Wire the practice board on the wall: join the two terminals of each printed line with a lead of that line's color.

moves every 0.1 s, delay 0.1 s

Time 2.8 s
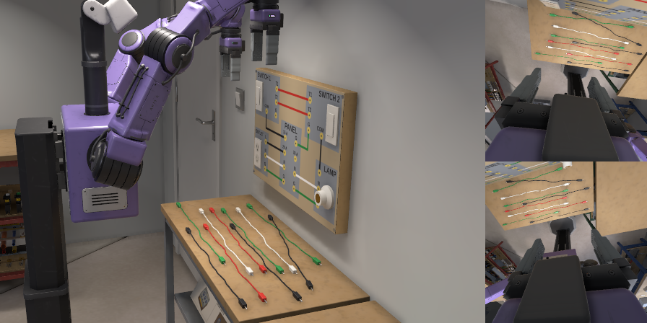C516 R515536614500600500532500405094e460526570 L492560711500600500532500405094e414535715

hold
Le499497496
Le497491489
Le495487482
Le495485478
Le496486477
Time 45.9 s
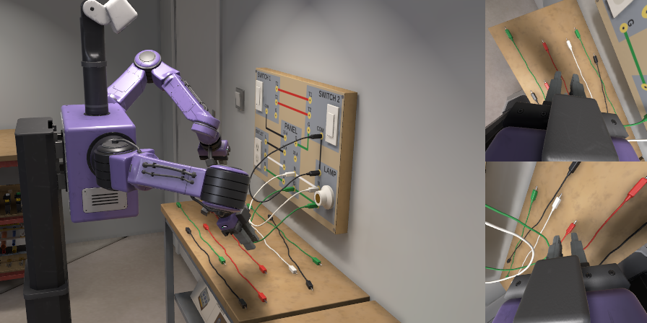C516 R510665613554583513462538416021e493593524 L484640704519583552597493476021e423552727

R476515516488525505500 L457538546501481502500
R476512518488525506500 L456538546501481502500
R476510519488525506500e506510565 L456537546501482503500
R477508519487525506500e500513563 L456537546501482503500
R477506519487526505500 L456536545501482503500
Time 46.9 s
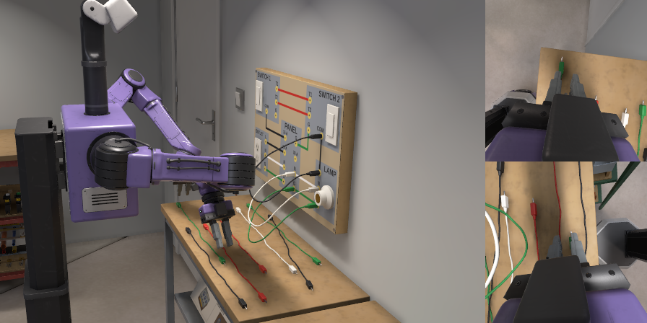C516 R490674629524583450408503460021e499600579 L447672744483582554595500530021e402570744

R496508503498505501500 L493514508
R499505501 L498506502500499500500
hold
hold
hold
hold
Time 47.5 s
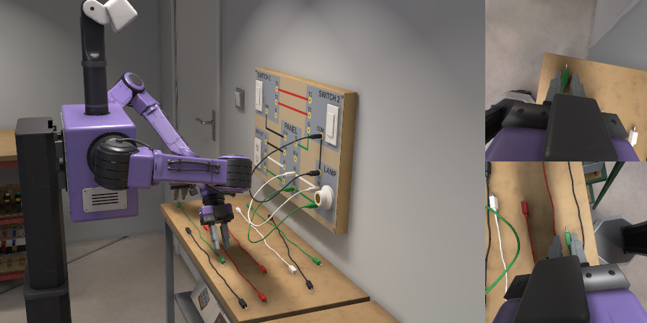C516 R489677631520582446406500466021e497603584 L444677747480582554594500534021e401574746

R500507499500499500500 L500507501500499500500
R499514498500498500500 L499513502501498500500
R499519498 L499517502
R499517499 L499516502
R500513499500499500500 L500512501
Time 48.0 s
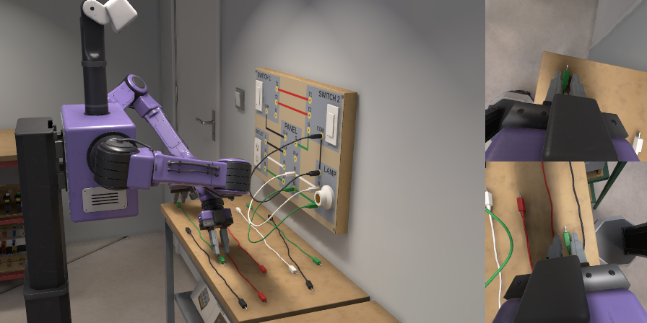C516 R489682630521582446407500464021e496605584 L444682748479582554593500536021e403575746

R500508500 L500508500
hold
hold
hold
R500500500500500500479 L500500500500500500479
hold
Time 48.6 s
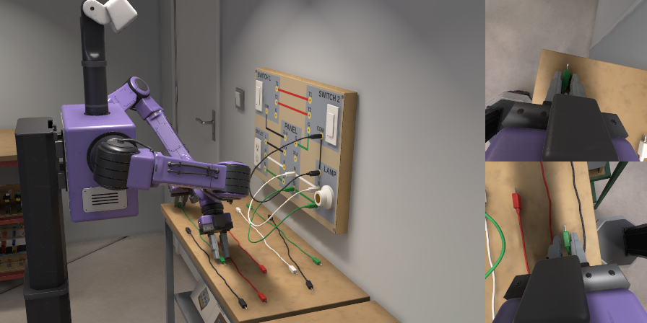C516 R489684630521582447407500464021e496608584 L444684748479582554593500536021e405577745

hold
hold
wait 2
R500493500 L500493500
R500485500 L500485500
R501472501500498500500 L502472499500501500500
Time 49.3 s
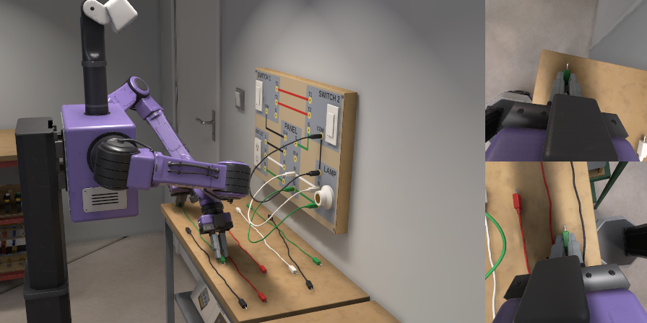C516 R489683630521582447407500464012e496607584 L444683748479582554593500536012e405577745

R502462502500495500500 L504464499500504500500
R504457506500488500500 L511459498500510500500
R506456510499482500500 L517460497500517500500
R508458516499475500500 L525463495499522503500
R510460521499471500500 L530466493498524507500e503479492
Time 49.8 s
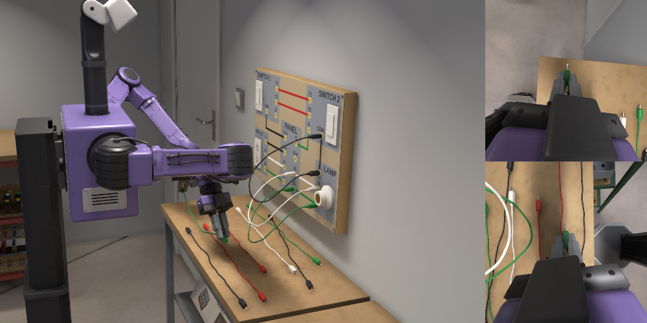C516 R490667633529582451414500449012e498595584 L448667747488582556597500522012e398569745

R510463526500468500500 L533468490497524511500e513480490
R510465530500468500500 L536470487495525513500
R511468534500468500500e495478505 L539472485494525513500
R512471539500468500500 L541474483492526511500
R515476543500468500500 L544478481492527508500
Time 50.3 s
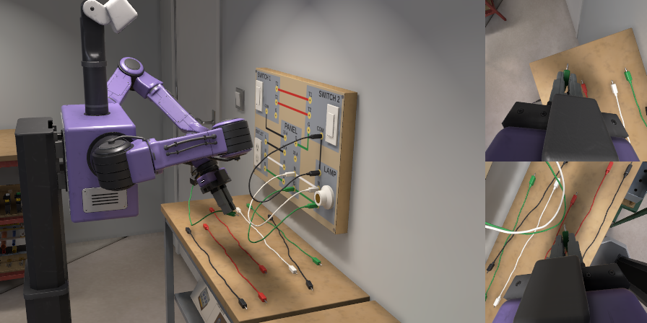C516 R495651646549582469447500415012e496581587 L463654742494584554597517484012e402560740

R518480546500468500500 L546481480492528504500
R522484547501469499500 L549484479492530500500
R526487548501470500500 L551486478493532496500
R531491547501471500500 L553487477494535491500
R536494546501471500500 L555488477496536487500
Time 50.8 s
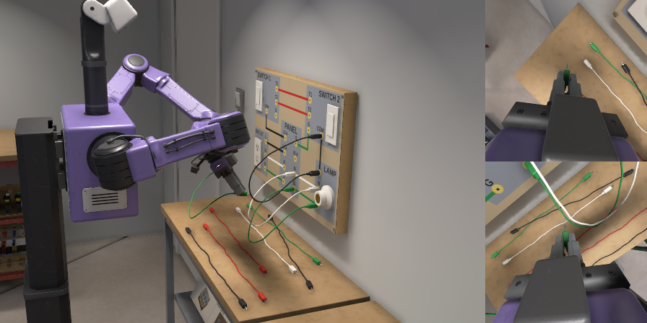C516 R504643666557582495492499400012e494577590 L484646733513590542579516441012e408556737

R541496543501472500500e503516500 L555488479498536485500
R543498540501474499500e503519500 L554489481499535484500
R542500533501480500500 L549491487500529485500
R538500526501486500500 L543494494501522487500
R529500517501492500500 L532497500501512491500
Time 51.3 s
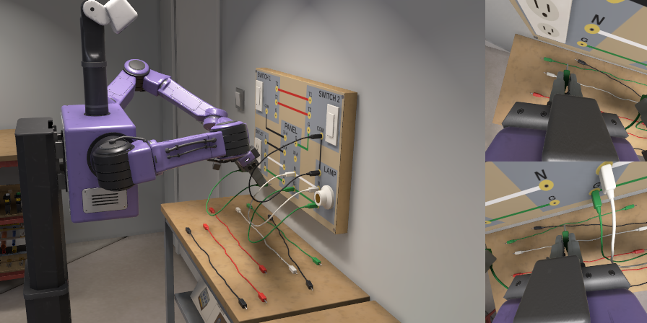C516 R522641684555582517530499405012e494583591 L508641724549584524542501409012e409561739

R520501510 L521499503
R511501504 L510499503
hold
L500500500
L500500500500500500500
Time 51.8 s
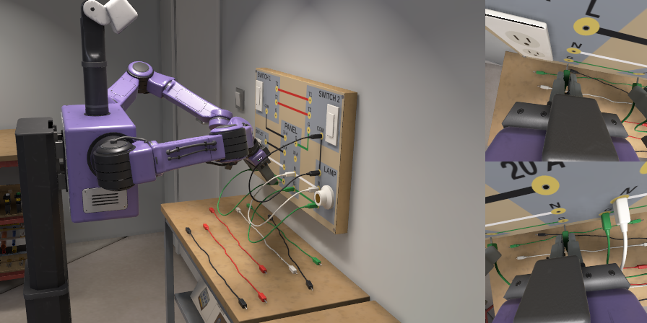C516 R529641687554582520535500406012e493586593 L515641725555581521535500407012e412563739

hold
L500500500
hold
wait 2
R501499501 L501500500
R503498502 L503501501500501500500
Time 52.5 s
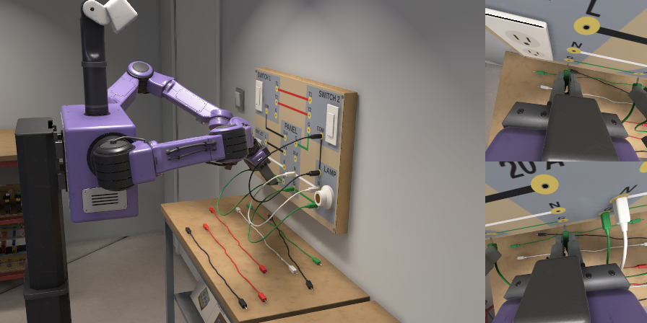C516 R529641687554582520535500406012e493586593 L515641725555581521535500406012e412563739

R505498503500500499500 L506501501
R507499503 L508500503
R509500503 L510500503
R511501503 L512501505
R514502504 L514502506501500499500
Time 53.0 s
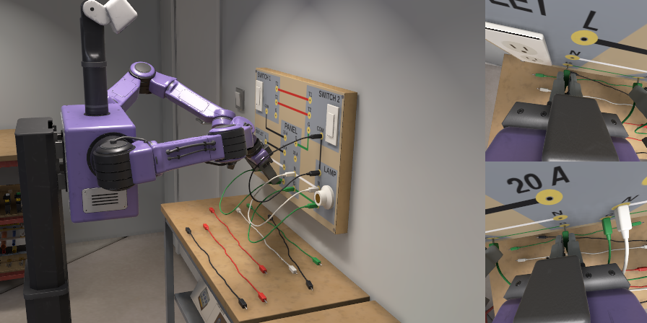C516 R531641688555581520535500406012e493586594 L518641726555581520535500406012e414563738

R518503505501500498500 L516503508
R520504506 L518504509501500498500
R522505506 L519505510
R522505506 L518505509
R521505506501500497500
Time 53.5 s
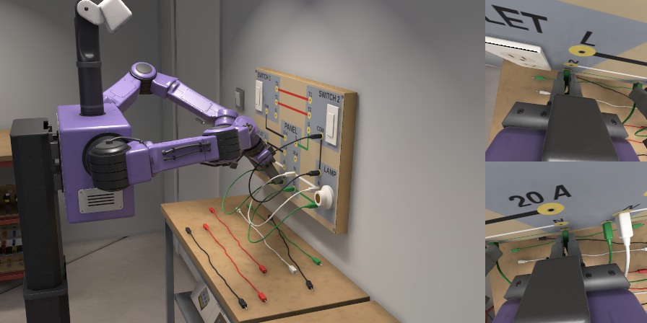C516 R534641689554581520535500406012e491588597 L520641727555581520534500406012e418564737

R518505504 L518505509
hold
hold
R512503503501500498500 L512504506501500498500
R506502501500500499500 L506502503501500499500
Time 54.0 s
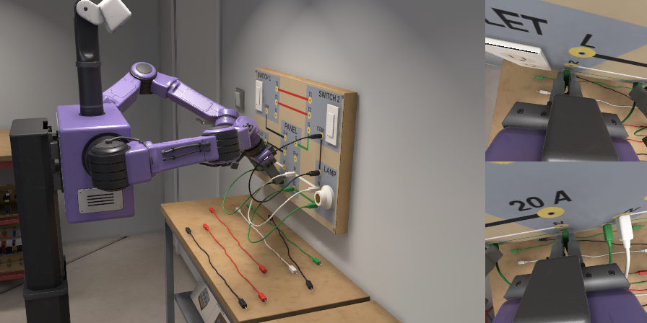C516 R534641689554581520535500406012e491588597 L520641727554582520535500406012e418564737

R502500500 L502501501500500499500
R499500500500500500512 L499500500500500500512
R499500499 L499500499
R498500499
hold
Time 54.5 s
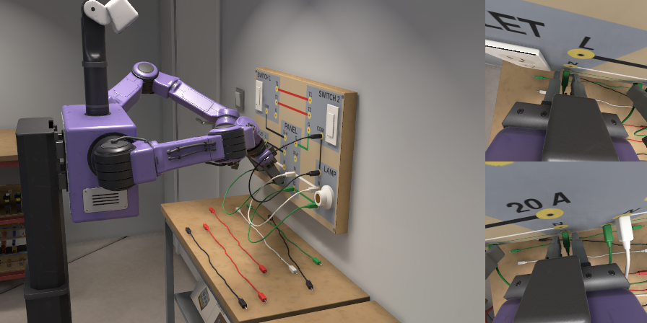C516 R534641689554582520535500406024e493587595 L520641726554582520534500406024e416563737

R497498500 L497498500
R494496499 L494496499
R490492497 L489493498
R480486489500501501500e506491487 L483487496498499501500
R471481480501503502500 L477483496497497501497e477498507
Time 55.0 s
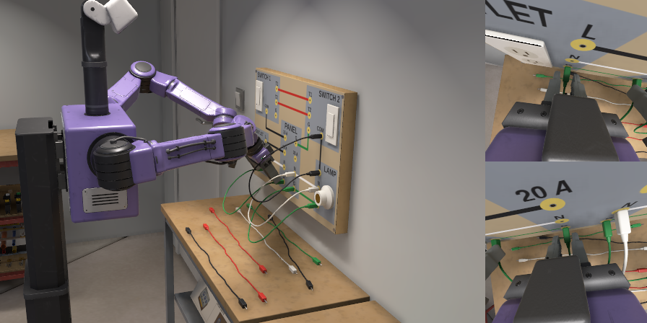C516 R531639688554581521535500406024e493585594 L517640726554582520534500406024e414562738

R461479469503506504500 L475483500494493503500e476500507
R457483460504509506500 L476489507492490504500
R457489451505510508500 L480496513489487506500
R461497445505512510500 L483504517487485506500
R467507439506513511500 L485511517487484507500
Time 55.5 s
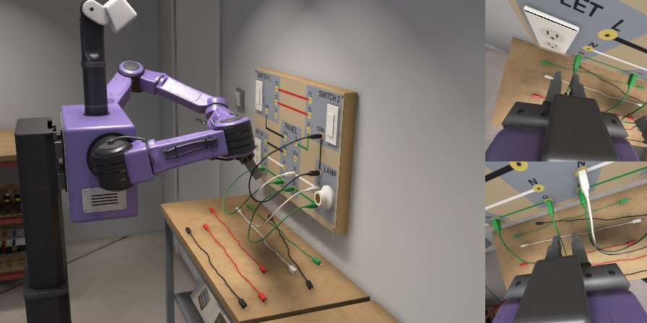C516 R514632673550584520525508404024e497579581 L507635729547586517547491412021e404563741

R472516437507514512500 L487515515487484507500
R476524436507515513500 L488519513486483507500
R478529437507516514500e504526441 L489521511486483507500
R479534439507517514500e499530441 L491523509486483507500
R480537441508518515500e494534439 L492523508485482507500
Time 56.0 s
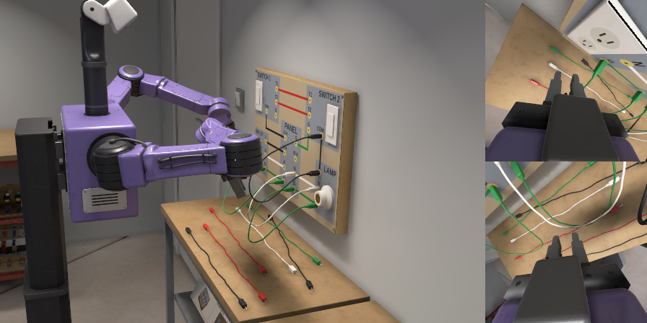C516 R502640646539590521501522402024e501583556 L502642735535593508569481430021e403566743

R483540444509519516500 L492523506484481508500
R488540447510521517500 L493522504484481508500
R496539450510522517500 L493524502484481508500
R505536454510522518500 L494524501484480507500
R517532459511522518500 L495523502484480507500
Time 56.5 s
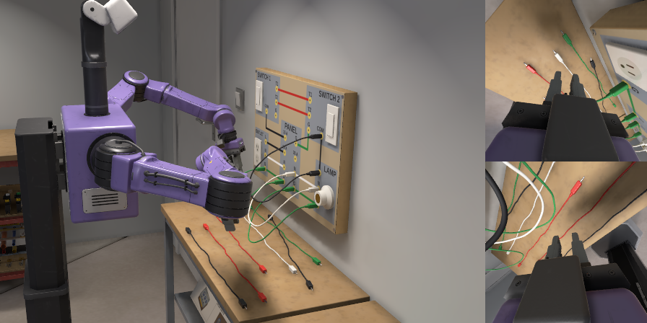C516 R497657622524594525466532412024e495598528 L499653737523597493588477458021e406571744

R527530464511522518500 L496523502483480508500
R537527470511522517500 L497523502483480508500
R543526476511521517500 L498524501483480508500
R550522483511521517500 L498524503483480508500
R554519489511522517500e498511501 L499524504483479508500
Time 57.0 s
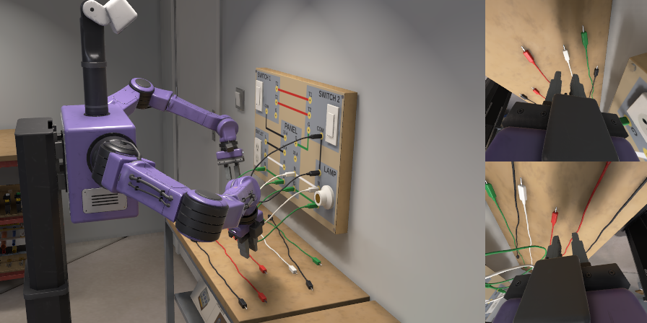C516 R510670608508593536431531435024e482603510 L497663737516595474598482493021e411578744

R559512498511522517500 L499524504483479508500
R559509506511520516500 L501524504483479508500
R554506513509517513500 L503524504485483507500
R545507517507513510500 L507523504488486505500
R531507516504508506500 L508518501493492503500
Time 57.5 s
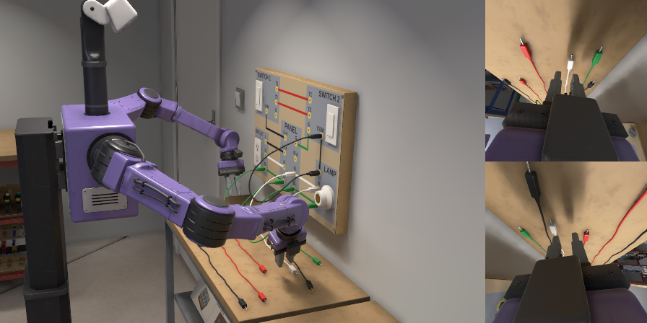C516 R535675609499587550409520464024e485608515 L497674739514588455597497526021e416587743

R518507512502504503500 L508513500
R508504507 L505506499
R502502503
hold
L500500500
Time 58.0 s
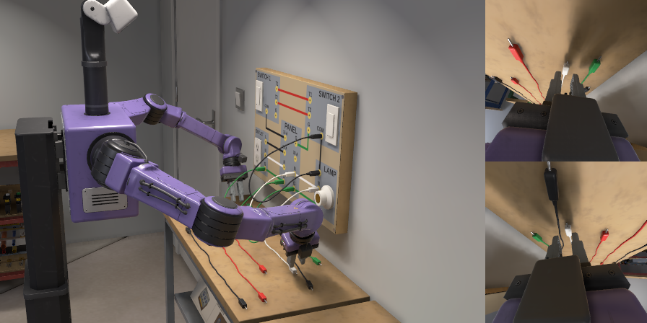C516 R542678612498585552406517469024e489611523 L500678739515587452595500531021e421591741

hold
hold
R498506505 L501506495500499500500
R496511509 L502511490
R495515511 L502515489
R496514508 L502514492
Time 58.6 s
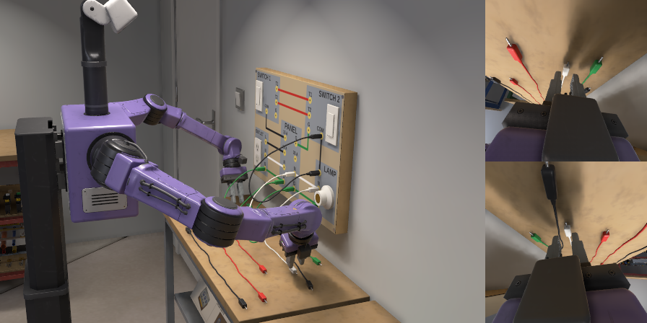C516 R541679614498585552407517469024e489612524 L500680738516587453595500531021e421592741

R498511504 L501511496
R499507501 L500506498
hold
R499501500500500499476 L500501500500500500479
R500500500
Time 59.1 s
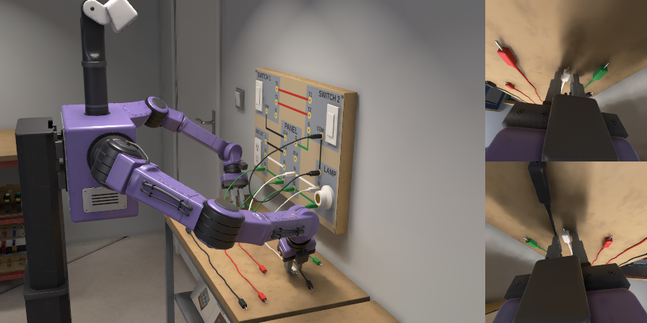C516 R540684616498585552406517469024e490614526 L501684736516587453595500531021e423594741

R499501500500500500500
L500500500
R500500500 L500499500
R501496499 L500496499
R501492498 L500491498
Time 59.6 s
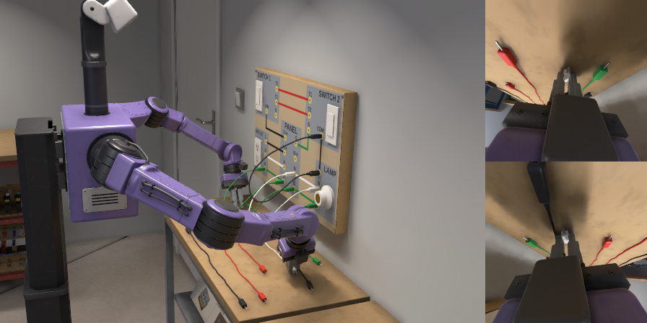C516 R540684616498585552407517469012e490613525 L501684736516587452595500531012e423594741

R499485496 L499484496
R495482493 L495480494
R481483487500500501500 L482483488
R465489481499500502500e483493471 L467488482
R450494475499499503500 L454493476500499500500
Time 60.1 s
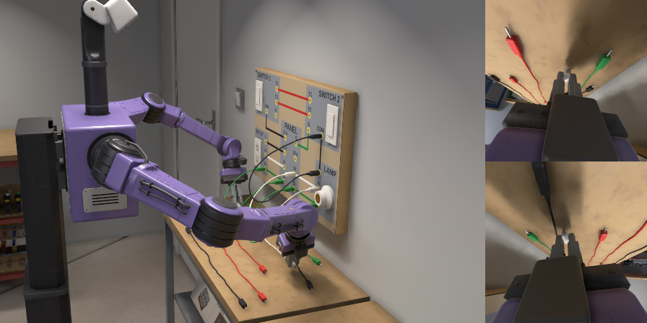C516 R539678614498585552406517469012e488611521 L499678734516587453595500531012e418590743

R442497472499499504500 L446496473
R439499472498498506500 L442499472499499500500
R438502473497498508500 L441501473499498500500
R442505476496498510500 L445505476
R449508480497498510500 L453508480500498501500
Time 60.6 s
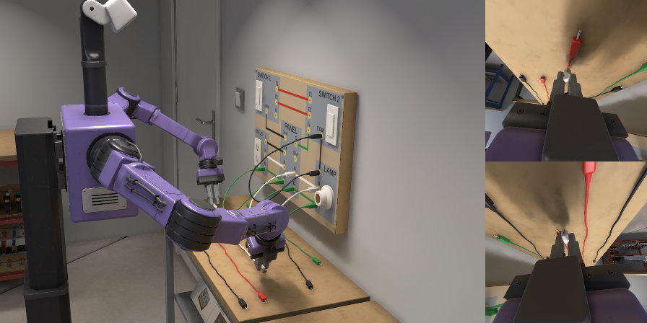C516 R514677603492586550406511467012e477606506 L476677723517587453594499533012e393588748

R466513487498498507500 L468513487
R483517493499498504500 L484517493
R495517498499499502500 L495517498
R500515500 L500515500
R500509500
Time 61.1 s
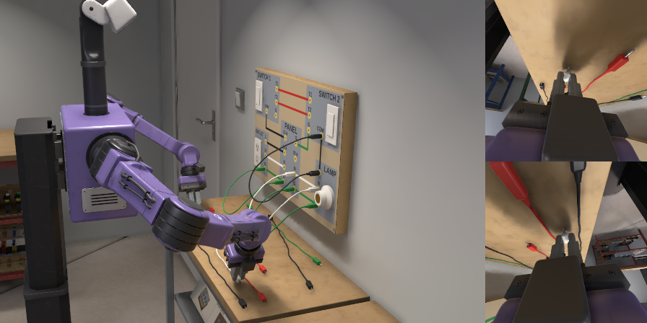C516 R500682597483586547406501465012e472604502 L463682717517587453594500535012e381592748

R499504500500500500510 L499504500500499499510
hold
R500501500 L500500500500500500500
hold
R501499500499500499500
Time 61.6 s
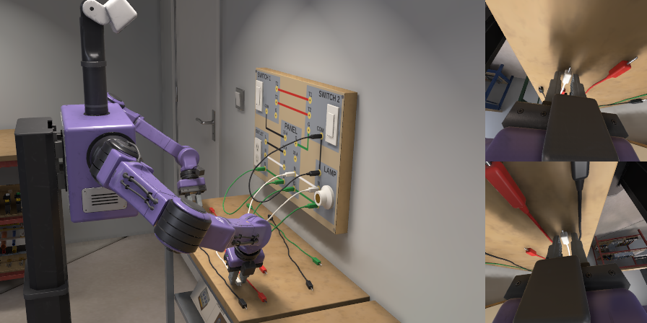C516 R500685597483587547406500465022e473605503 L463684717518587453593500536022e382592748

R500500500496500496500 L500500500505500502500
R499500500491501493500 L499501499510500504500
R499501500485501487500e506503505 L499502499518500507500
R500500500480502482500 L500502499524500510500e526480501
R501500500477502479500 L501502500528500511500
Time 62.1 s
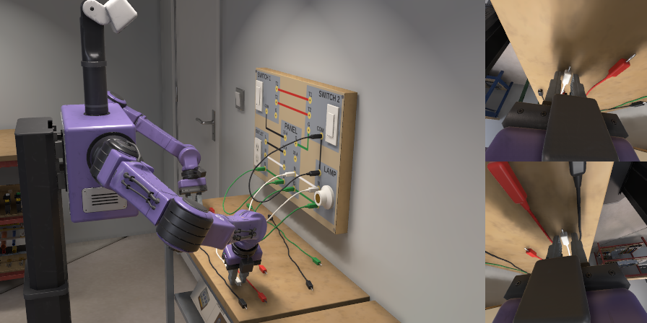C516 R500685597489592539406504465022e474605504 L462685717514592463594500535022e384590748

R502500500475503480500 L501501500529500511500
R501501500473504484500 L500501500529500511500
R501500501471505487500 L500499501529500511500
R500499500469505491500e538505556 L501498501529500511500
R500498500468504495500 L501498500528500511500
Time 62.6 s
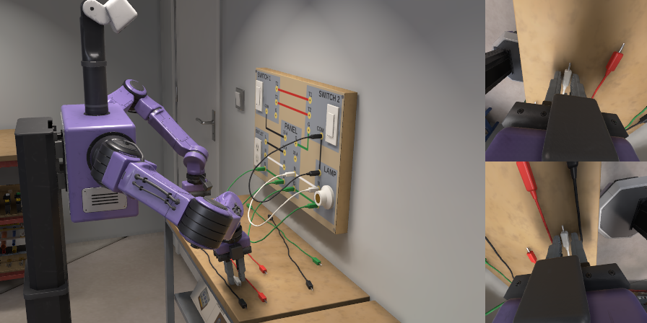C516 R500685597516599501407515465022e485608516 L463685717498600505594500535022e405579746

R500498499468503498500 L500498499528500511500
R500498500468502499500 L499498499528500511500
R500499500472501499500 L500498500524500509500
R500499500479501498500 L500499499518500507500
R500499500488501499500 L500500500510500504500
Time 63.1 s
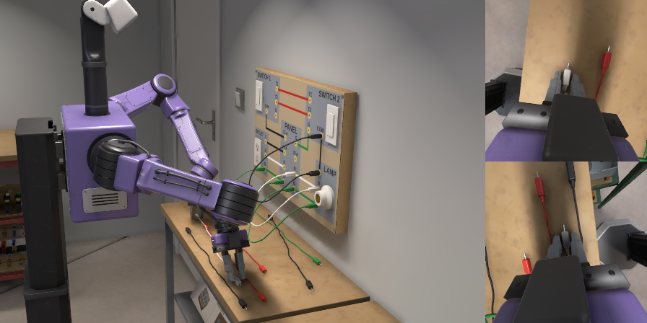C516 R500685597520587456406503465022e499606544 L463684717483587546594500535022e433573731

R499499500495500499478 L499500499505500501478
L499499500501500500500
hold
R500500500500500500500 L500500500
R500500500
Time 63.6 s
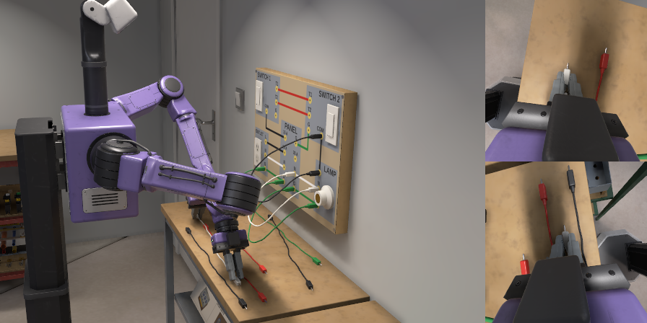C516 R500684597521582446406501465012e500605551 L463684717480582554594500535012e438573726

hold
hold
R499495499 L500493500
R497488499 L500485500
R496477502500498500500 L501472500500502500500
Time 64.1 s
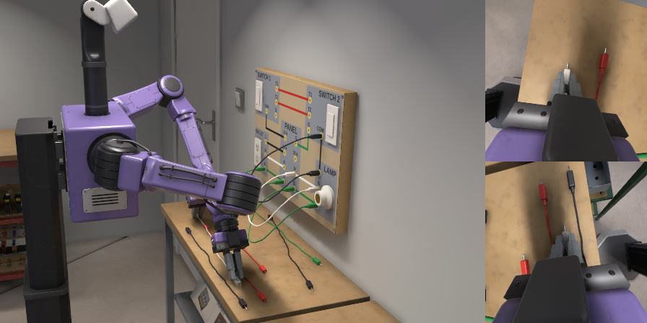C516 R500684597521582446406501465012e500605551 L463683717480582554594500535012e438573727

R495467506500495500500 L503462500501504500500
R496459516500488500500e504473508 L508457500501510500500
R498455527500481501500e503471519 L513457500501516500500
R501453539499475501500 L518458499500522503500
R505452547499471500500 L522459499498525506500
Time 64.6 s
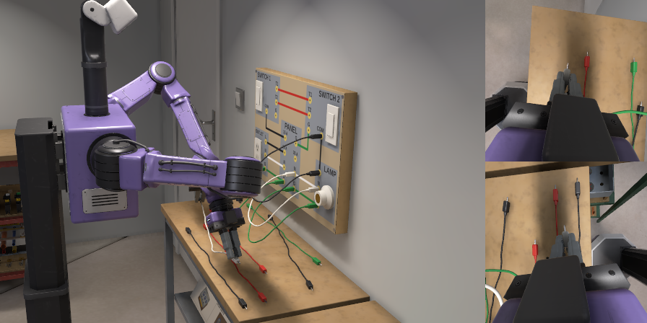C516 R499668603529582451413500450012e502596553 L466667717488582556598500522012e432561726

R508454552500469500500 L524461499495527509500
R511455554500468500500 L525463498493527511500
R512458555500467501500 L527464499492527510500
R513460557501468500500e494479521 L528466500491527509500
R514464559501468500500e494484520 L530468502491528506500
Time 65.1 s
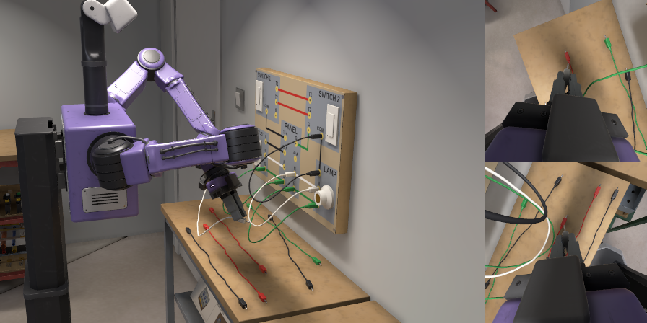C516 R503648627548582469446499416012e501580566 L477650717499586552597513481012e425550724

R515466561501469500500e494489520 L531470504492530503500
R517469563500469500500e494491521 L533473505494531498500
R518473565501469500500e495498520 L535476506496533493500
R521478567501469500500 L537478507499534489500
R524483568501469500500 L537479508501534486500
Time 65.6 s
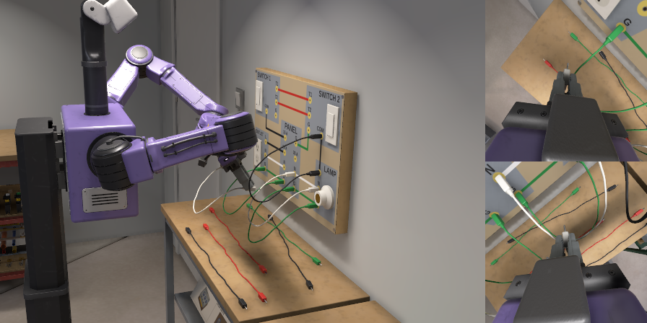C516 R510634654556583494491499400012e498575576 L491637718520590538577509437012e415548729

R528487568501471500500 L538481508503534484500
R530492566501474500500 L537483509505532483500
R531495556501479500500 L536487510506526485500
R531498542501485500500 L533491511505519488500
R526499525 L526495509503511492500
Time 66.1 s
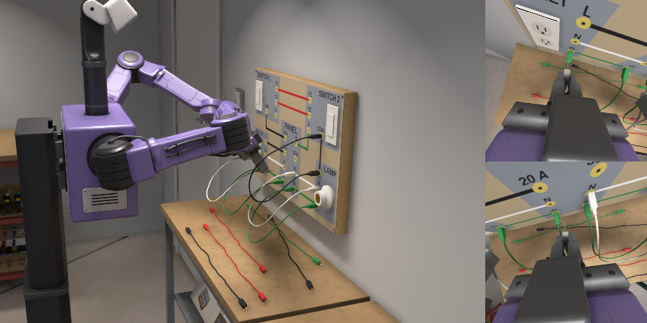C516 R523629682553583516530499405012e495578588 L508630722555580525541500409012e405554736

R520501512501497500500 L519498506
R511501504
L504500501
hold
hold
